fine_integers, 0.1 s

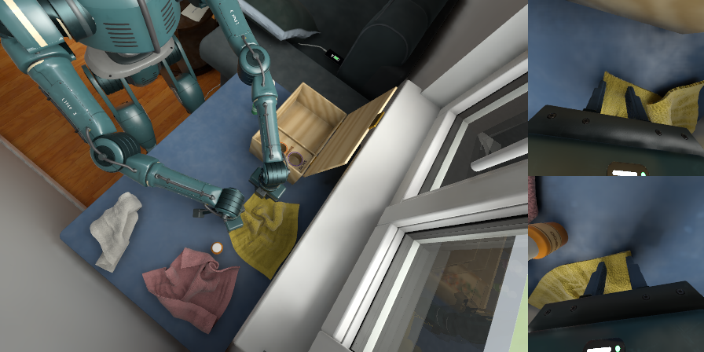R 602 -96 761, 1 1 -100, -95 30 -1, 35. L 607 51 756, 0 1 -100, 98 21 0, 34. Base. Camera 693 -198 1576, -15 33 -93, 64 75 17
60202,-9641,76120,-18487,25237,-55,3527,60740,5055,75579,-19694,-24351,-117,3421,0,0,0

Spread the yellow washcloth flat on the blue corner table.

60203,-9642,75871,-18487,25241,-51,3527,60683,5071,75369,-19677,-24350,-87,3401,-2,11,1
